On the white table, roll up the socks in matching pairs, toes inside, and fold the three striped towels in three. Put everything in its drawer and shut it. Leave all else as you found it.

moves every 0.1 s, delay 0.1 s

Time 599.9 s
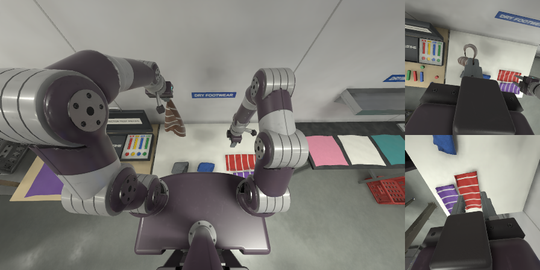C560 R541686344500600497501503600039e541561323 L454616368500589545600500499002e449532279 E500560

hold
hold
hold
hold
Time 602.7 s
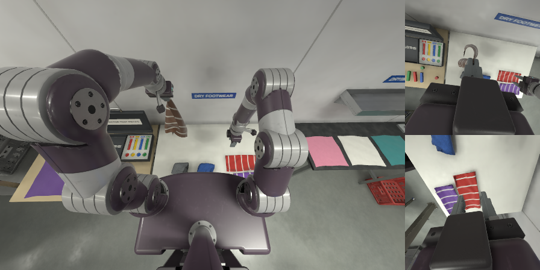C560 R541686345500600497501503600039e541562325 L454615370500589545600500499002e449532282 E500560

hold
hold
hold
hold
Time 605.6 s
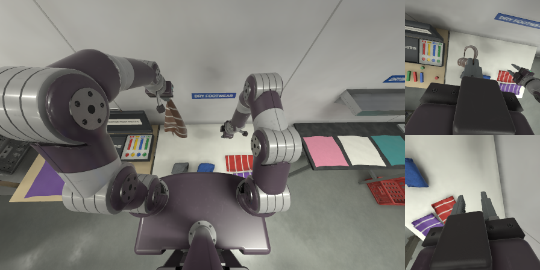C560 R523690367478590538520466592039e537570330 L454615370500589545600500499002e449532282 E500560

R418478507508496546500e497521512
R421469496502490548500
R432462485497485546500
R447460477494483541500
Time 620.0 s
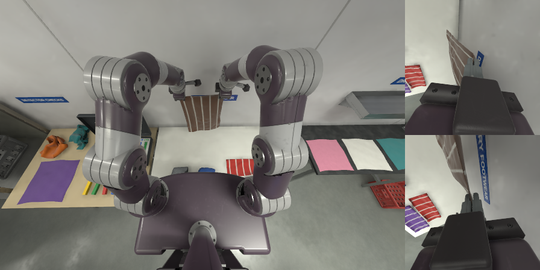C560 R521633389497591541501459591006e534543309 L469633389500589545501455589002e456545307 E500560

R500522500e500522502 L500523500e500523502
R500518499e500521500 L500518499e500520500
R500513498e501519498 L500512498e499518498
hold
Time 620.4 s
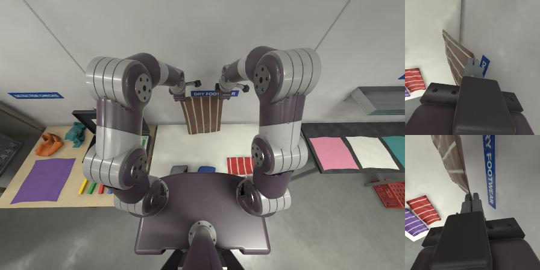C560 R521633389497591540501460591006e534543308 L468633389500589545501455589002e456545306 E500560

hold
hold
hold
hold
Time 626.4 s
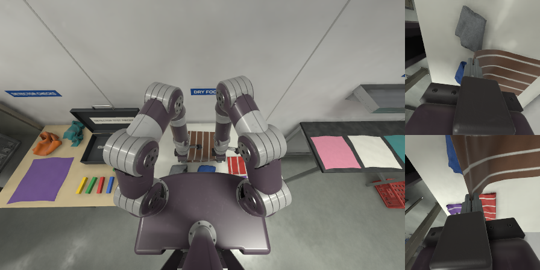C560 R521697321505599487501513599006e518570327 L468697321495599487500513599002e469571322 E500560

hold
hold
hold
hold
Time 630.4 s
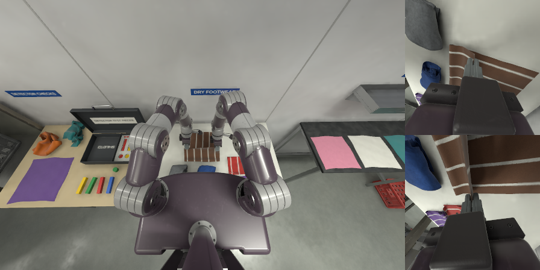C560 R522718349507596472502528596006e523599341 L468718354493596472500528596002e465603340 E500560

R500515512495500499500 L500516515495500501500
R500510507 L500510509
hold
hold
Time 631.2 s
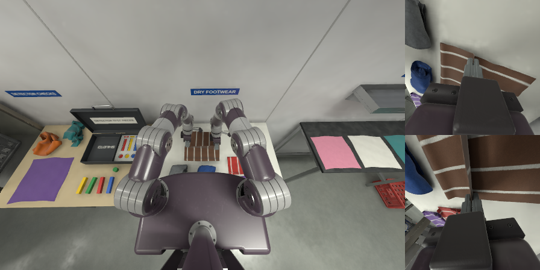C560 R522723353508594467502533594006e524607343 L468724359492594467499533594002e465612341 E500560

hold
R500499500
hold
hold
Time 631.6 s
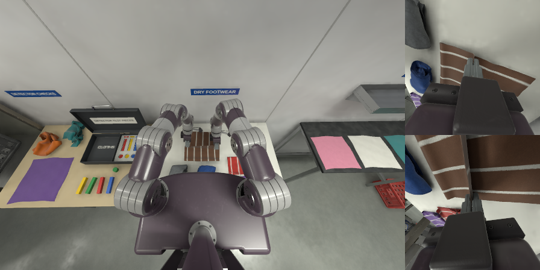C560 R522724353508594467502533594006e524607342 L468724359492594467499533594002e465612341 E500560

hold
hold
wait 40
R501492490502501500500 L501492491502501499500
R502484480504502500500 L502484483503502499500
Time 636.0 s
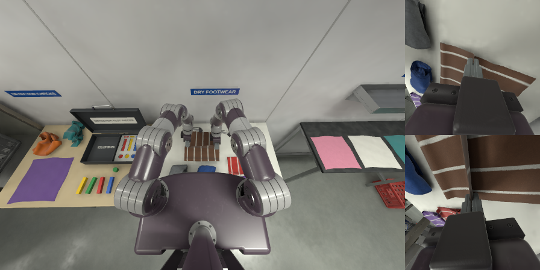C560 R522723353508594467502533594006e524605342 L468724359493594467499533594002e465610341 E500560

R503481475505502500500 L502480479504502499500
R503482476505502501500 L502482478504502499500
R502484478504502501500 L501484479504503499500
R502485479504502500500 L501485480504503499500
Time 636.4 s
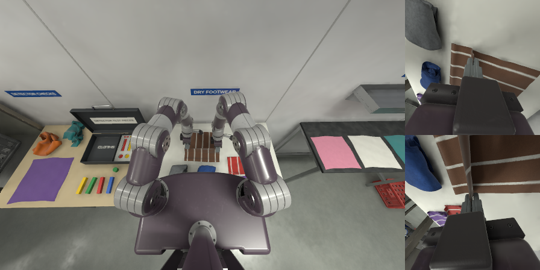C560 R523716344506596474505525597006e523593340 L469716351493596474503526596002e466597338 E500560

R501485478504501500500 L501485480504501499500
R501485477503501500500 L500485478503500499500
R501486477503500500500 L500486477503500499500
R501487478503500501500 L500487478503500500500
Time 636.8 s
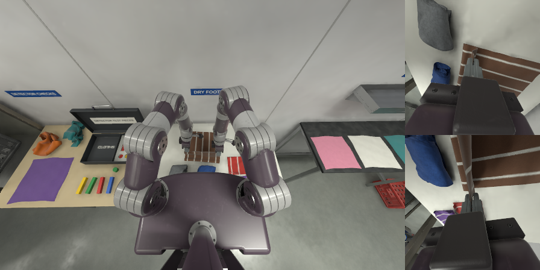C560 R523710335506598480507520598006e522584336 L469710342495598480505521598002e467587333 E500560

R501490482503500501500 L500490483504500500500
R501493489503500501500 L500493489
R501499498500500500500 L500499498
R501505506498500499500 L501505508498500500500
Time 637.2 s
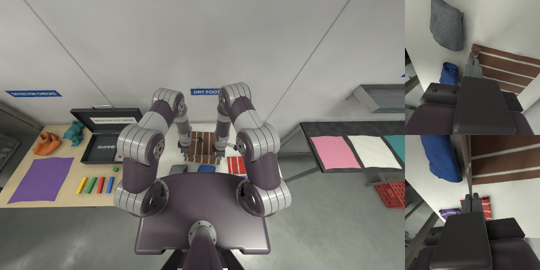C560 R523707329504599485506515599006e521581335 L469707337495599484505516599002e468583331 E500560

R501511514496500499500 L501511516496500501500
R501514520496500499500 L501514521496500501500
R502515521496500500500 L501516523497500501500
R502515519496500500500 L501516522497500501500
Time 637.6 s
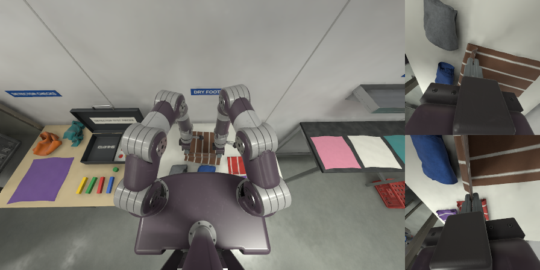C560 R523712336506598479506521598006e523588338 L470712344494597478505522597002e467592335 E500560

R501514516496500499500 L501514518497500501500
R500513514496500499500 L500513516497500501500
R500513514497500499500 L500513514496500501500
R501513513496500499500 L500513513496500501500
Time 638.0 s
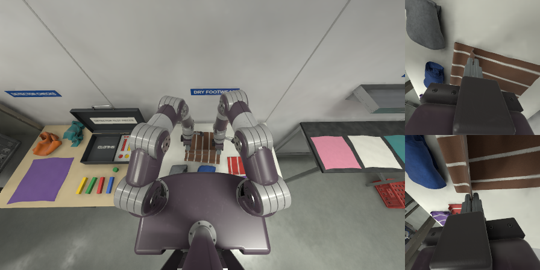C560 R524718343506596472507527596006e524597341 L470718352493596473505527596002e467602339 E500560

R501513513496500499500 L500513513496500501500
R500512511496500500500 L500512512496501501500
R500507506498500500500 L500507506
L500502501
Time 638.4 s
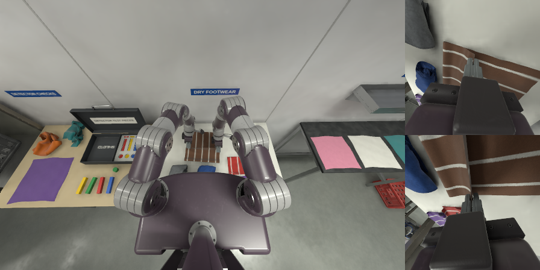C560 R524724348507594466507533594006e525605342 L470724357491594466505534594002e467611340 E500560

hold
hold
hold
hold
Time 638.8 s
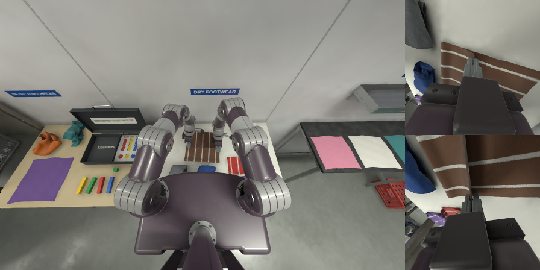C560 R524724348507594467507533594006e525605342 L470724357491594467505534594002e467611341 E500560

hold
hold
hold
hold
hold
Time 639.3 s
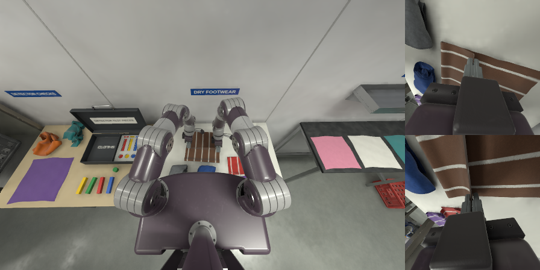C560 R524724348507594467507533594006e525605342 L470724357491594467505534594002e467611340 E500560

hold
hold
hold
hold
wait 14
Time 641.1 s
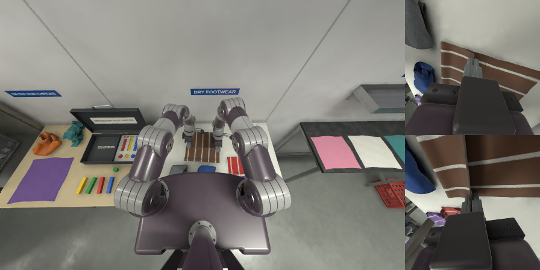C560 R524724348507594467507533594006e525605342 L470724357491594467505534594002e467611340 E500560

hold
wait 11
R500499501501500500516 L499499500501500500521
R500499504502500500539 L500499501502500499540
R500499507502500501500 L500499503502500499529
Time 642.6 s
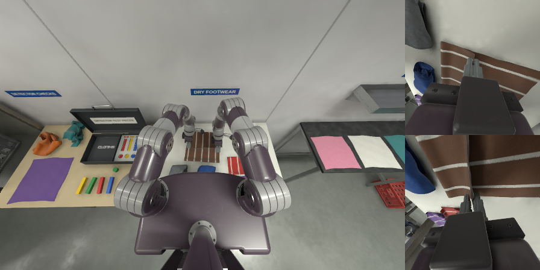C560 R524724349507594467507532594037e525605342 L470724358492594468505533594031e466611340 E500560

R500497509503500501497 L500497504503500499500
R500489512506500501500 L500489507506500499500
R500481516509500502500 L500481510509499498495
R500477520510500503500 L500477514510500497500
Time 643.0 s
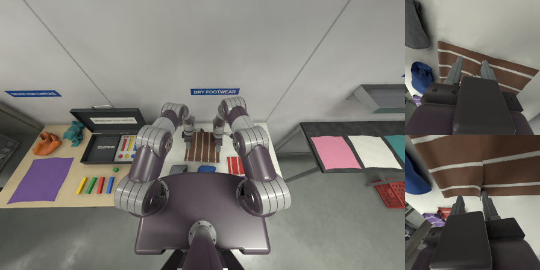C560 R524721353506596474507526596043e526600342 L470721360493596474505526596045e466605340 E500560

R500478522510500503495 L500478517510500497496
R500486526509500502500 L500486521508500498500
R500495528507500501500 L500495523507500499500
R500500531506500501500 L499500527506500499500
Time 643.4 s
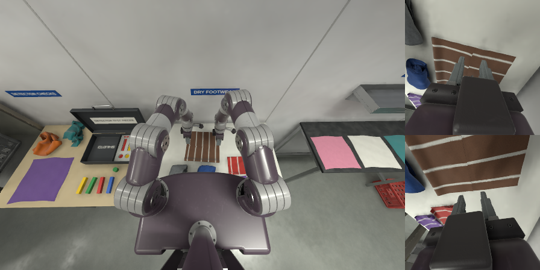C560 R524714364502599487506513599038e528595342 L470714369497599487506513599038e464599340 E500560

R500501533506500501496 L499502531506500498497
R500503534507500501500 L499503533507500498500
R499503534507500501500 L498504532506500499500
R500502522 L498502520504500499500
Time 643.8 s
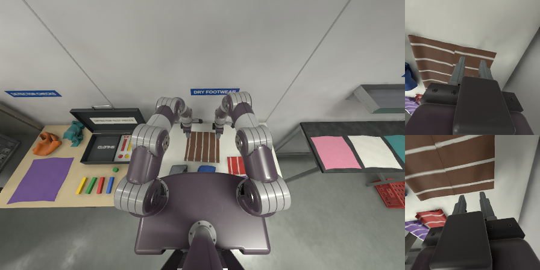C560 R524715378501600496506504600034e530600343 L470715382499600496506504600035e462605341 E500560

L499500507
hold
L501499498
hold
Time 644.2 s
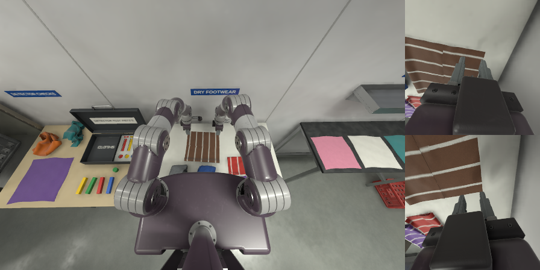C560 R524716382501600498506502600034e530601343 L469716385500600498506502600035e462606342 E500560

hold
hold
R499499498
hold
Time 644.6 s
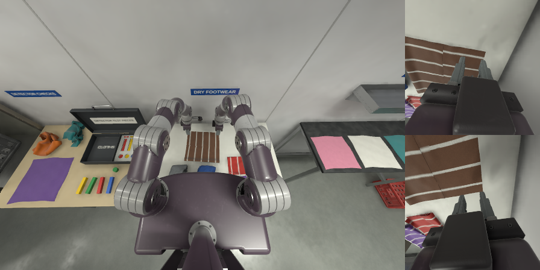C560 R524716382501600498506502600034e530601343 L470716385500600498506502600035e462606342 E500560

hold
hold
R502509507 L500509509500500500497
R503518514500500501497 L499518518499500500500
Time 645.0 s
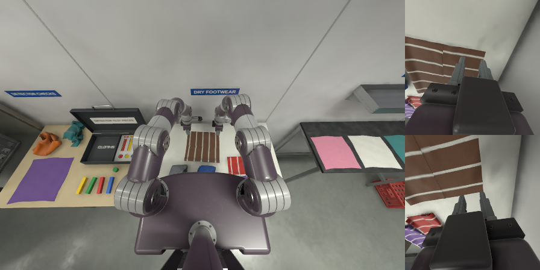C560 R524716383501600498506502600034e530603344 L470716386500600498506502600032e462609342 E500560

R503521513499500501500 L499522517
R502519509 L500519512
R501516503500500500500 L500515505500500500500
R500513499 L499512500
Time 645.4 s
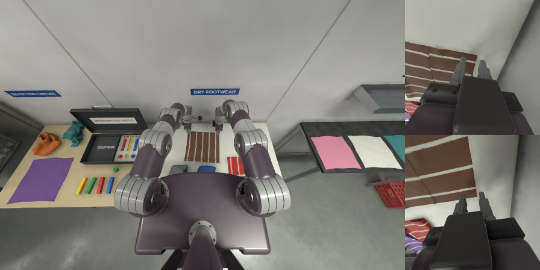C560 R525725387500600496506504600031e531616343 L470725392500600496506504600032e461624341 E500560

R500511498 L499510498
R500510499 L500508498
R500506500 L500505498
hold
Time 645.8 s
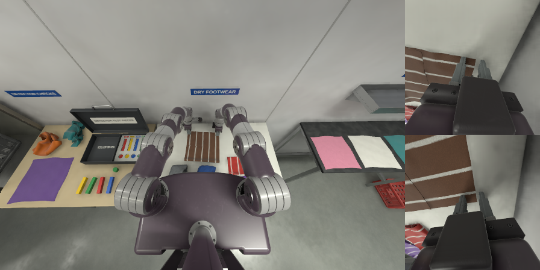C560 R525730388500600496506504600031e531620344 L470729393500600496506504600031e461628342 E500560

hold
R500501498500500500495 L500502498500500500495
R500501497499500500491 L500502497499500500491
R500501497 L500502496
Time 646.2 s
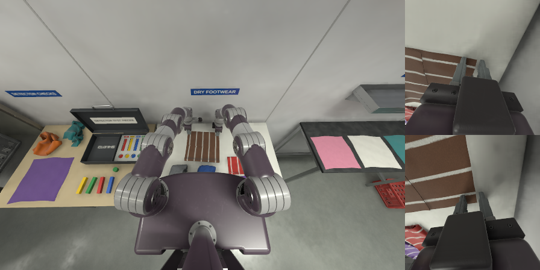C560 R525730388500600496506504600022e531621344 L470729393500600497506503600022e461628342 E500560

R500501497499500500495 L500502496499500500495
R500500496 L500502495
R500500496499500500492 L499502495499500501492
R500501496 L499502494
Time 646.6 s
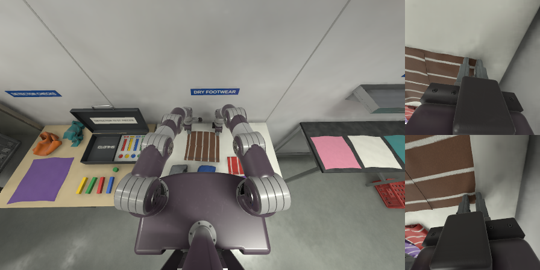C560 R525730387500600495506505600011e531620344 L470729392500600495506505600012e461628342 E500560

R500501496499500500496 L499502494499500500496
R500500495
R501501495 L499501495499500500495
R501501496499500500500 L499501494498500501495
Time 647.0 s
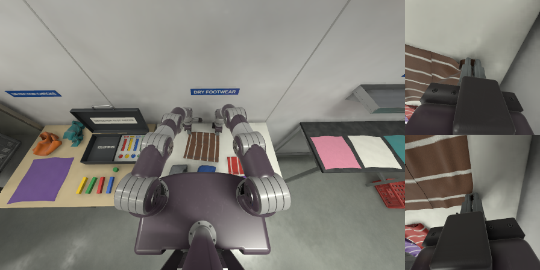C560 R525729386500600494506506600007e531620344 L470729392500600495506505600009e461627342 E500560

R501500496 L499501495498500501495
R501500496
L499501496500500500500
L499502496
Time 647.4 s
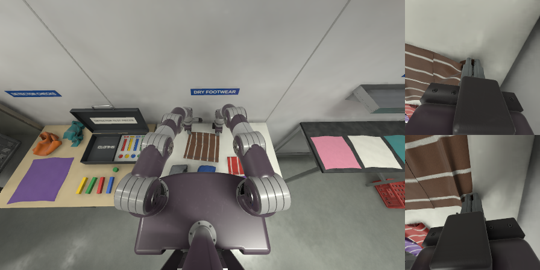C560 R525729386499600494506506600006e531620344 L470729391499600493506507600007e461627342 E500560

hold
hold
hold
R500493496 L499495495
R499485493501500500500 L500487492501500500500
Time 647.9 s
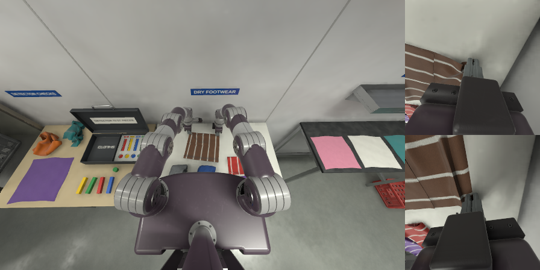C560 R525729385500600493506507600005e531618344 L469728390500600493506507600003e461626342 E500560

R498480491502500499495 L500482490502500500500
R498479489502500499500 L500481488
R498480488 L500481487501500500500
R499483489501500500500 L500483489501500500500
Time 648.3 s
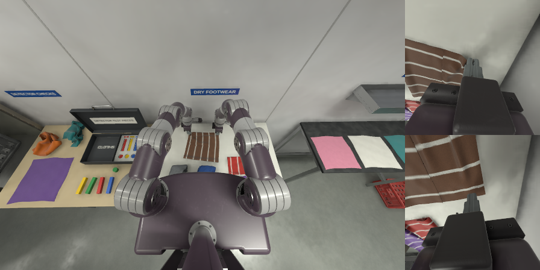C560 R524721381500600496506504600000e530606344 L469721386500600496506504600003e462612342 E500560

L500491493
R500497498 L500497497
hold
hold
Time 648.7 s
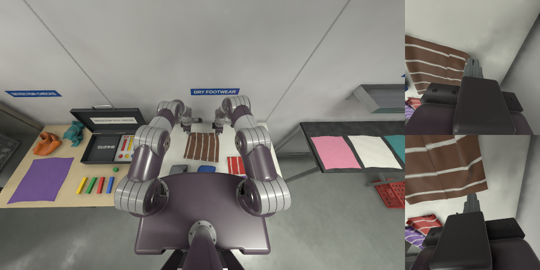C560 R524719380500600497506503600000e530603343 L469719384500600496506504600003e462609342 E500560

hold
R497502505501498500512 L500501499
R495505512501497500524 L500504501
R495508514501496500500 L500505502
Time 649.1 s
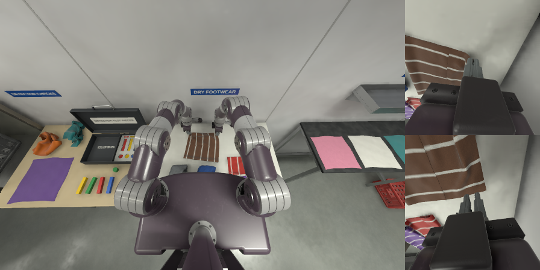C560 R523720383501600497504503600024e529606344 L469720385500600496506504600003e462610342 E500560

R496509513501496500512 L500504502
R497509509501496501500 L500503501
R497509505501496501500 L500503500
R499510501 L500503500
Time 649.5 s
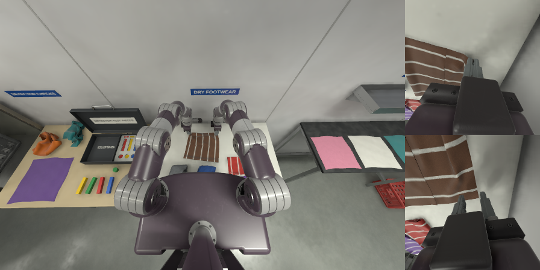C560 R522724387500600498498502600036e529613343 L469722385500600496506504600003e462613342 E500560

R500510499 L500502500
R500511499 L500501500
R500511499 L500501500
R500507499
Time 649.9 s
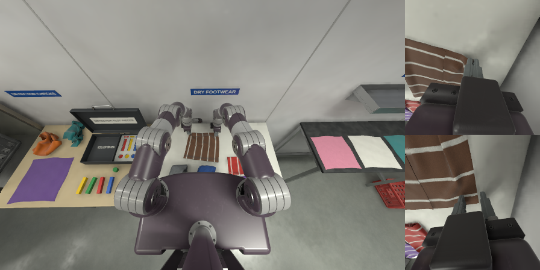C560 R522729387500600498497502600036e529619343 L470723386500600496506504600003e462614342 E500560

hold
hold
hold
R500500498500500500494
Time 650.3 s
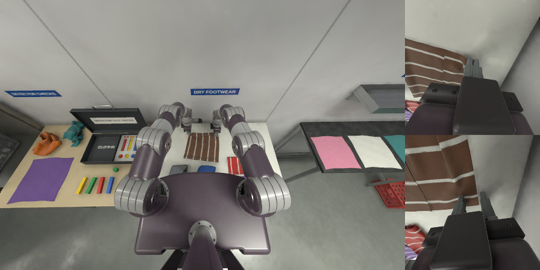C560 R522730387500600498497502600036e529619343 L470723386500600496506504600003e462614342 E500560

R500500497500500500489
R500500496
R500500496499500500494
R500500495
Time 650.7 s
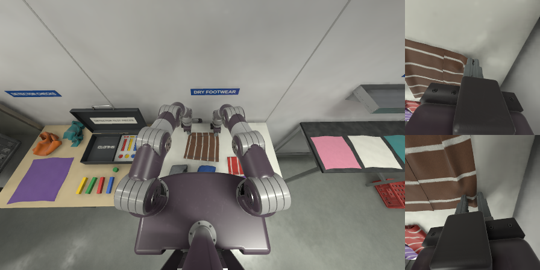C560 R522730386500600497497503600019e529619343 L470723386500600496506504600003e462614342 E500560

R501500496499500500494
R501500496
R500500496499500500495
R500500495
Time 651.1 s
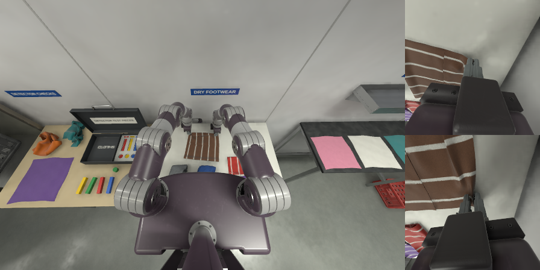C560 R522730385500600496497504600006e529619343 L470723386500600496506504600003e462614342 E500560

R500500496499500500495
R500500495
hold
R500500496
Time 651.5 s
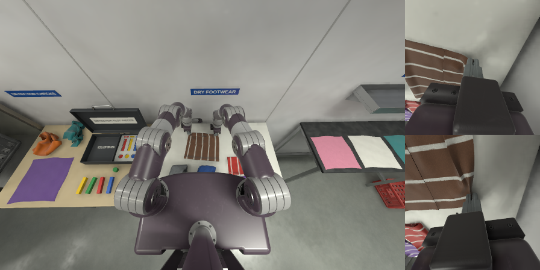C560 R522730384500600495497505600003e529618343 L470723386500600496506504600003e462614342 E500560

hold
hold
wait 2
R500492497500501500500 L500497498
R500485495 L499494497
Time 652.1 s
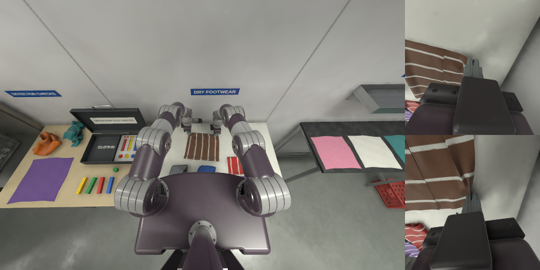C560 R522729384500600495497505600003e529617343 L470723386500600496506504600003e462614342 E500560

R500480493501502500500 L499492497
R500481491501502499500 L499491495
R500482490500502499500 L500490494
R499482489500502500500 L499490493
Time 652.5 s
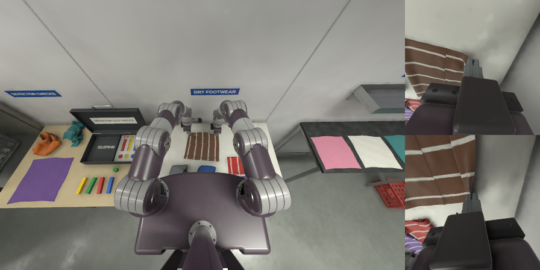C560 R522722381501600497500503600003e528606343 L469720385500600496506504600003e462609342 E500560

R499483488502502500500 L499488492502500500500
R500483486503501500500 L499486489503501500500
R500483483503501501500 L499484484504501500500
R499483481503501501500 L499483481504500499500
